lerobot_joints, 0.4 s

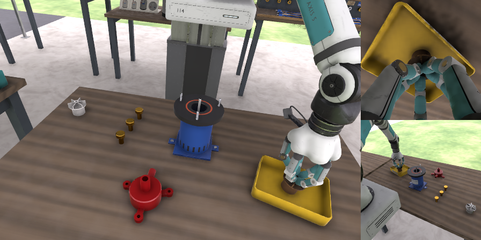R joints -31 67 64 0 49 -31, 640 346 56, 1 0 -100, 48 88 1, 8, tips 0 -6 144, 11 -1 143, 11 11 144, -10 12 144, -11 -1 143. Torso joints 776. Base. Camera 1047 107 475, -79 -11 -60, -19 98 7
{"j1.pos": -30.7, "j2.pos": 67.2, "j3.pos": 63.7, "j4.pos": 0.1, "j5.pos": 48.5, "j6.pos": -30.9, "grip.pos": 5, "thumb_x.pos": 0.0, "thumb_y.pos": -5.6, "thumb_z.pos": 144.5, "index_x.pos": 11.2, "index_y.pos": -1.2, "index_z.pos": 143.0, "middle_x.pos": 10.6, "middle_y.pos": 11.3, "middle_z.pos": 144.0, "ring_x.pos": -10.1, "ring_y.pos": 11.9, "ring_z.pos": 143.8, "little_x.pos": -10.8, "little_y.pos": -0.8, "little_z.pos": 143.1, "t1.pos": 776.5, "forward.pos": 0.0, "left.pos": 0.0, "turn_left.pos": 0.0}

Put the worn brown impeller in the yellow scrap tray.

{"j1.pos": -30.8, "j2.pos": 67.5, "j3.pos": 63.6, "j4.pos": 0.1, "j5.pos": 48.6, "j6.pos": -30.8, "grip.pos": 39, "thumb_x.pos": 0.0, "thumb_y.pos": -40.2, "thumb_z.pos": 145.9, "index_x.pos": 41.5, "index_y.pos": -13.4, "index_z.pos": 146.4, "middle_x.pos": 25.8, "middle_y.pos": 35.3, "middle_z.pos": 146.3, "ring_x.pos": -25.4, "ring_y.pos": 35.5, "ring_z.pos": 146.4, "little_x.pos": -41.5, "little_y.pos": -13.6, "little_z.pos": 146.6, "t1.pos": 776.2, "forward.pos": 0.0, "left.pos": 0.0, "turn_left.pos": 0.0}
